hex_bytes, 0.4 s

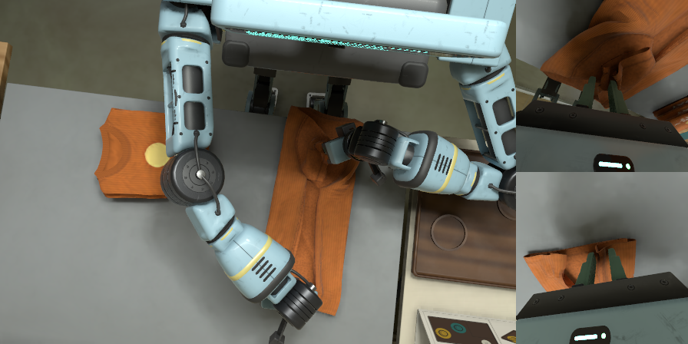R 59 1175 -146, -9 99 -4, -99 -9 14, 24. L 180 1156 194, -24 96 14, -91 -17 -37, 24. Base. Camera 2002, 0 99 11, 100 0 0

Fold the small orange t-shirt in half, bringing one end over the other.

7FB7D77F681080D80EC8981B7DF7F08027FD80EC82800800800
